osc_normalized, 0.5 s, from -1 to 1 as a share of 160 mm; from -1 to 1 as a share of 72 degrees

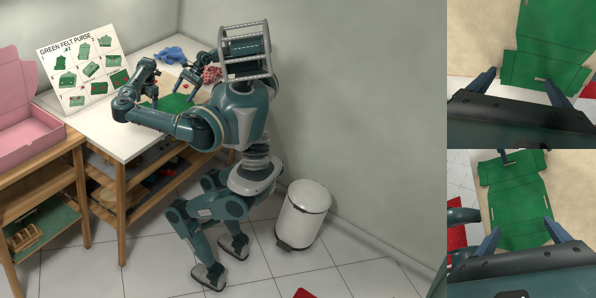R 398 -125 43, 9 61 -79, 99 -14 1, 90. L 468 52 38, 1 0 -100, -99 15 -1, 100. Base. Camera -572 1257 1154, 34 -69 -64, -82 -55 14

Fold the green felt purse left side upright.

[-0.008, 0.006, -0.099, 0.000, 0.000, 0.000, -0.64, -0.045, 0.025, -0.059, 0.000, 0.000, 0.000, -0.82, 0.000, 0.000, 0.000]
